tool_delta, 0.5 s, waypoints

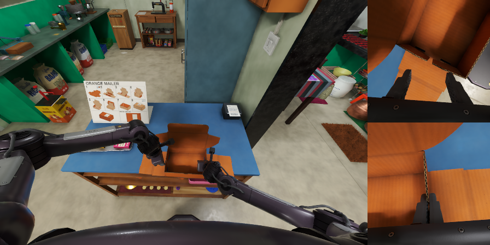R 129 743 320, 3 82 57, 100 0 -6, 2. L -119 669 313, 11 98 18, 29 14 -95, 60. Base. Head 0 50. Camera 1578, 0 77 64, 100 0 0

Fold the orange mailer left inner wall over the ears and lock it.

R488501492502500497498 L475510486518506463500 B500500500
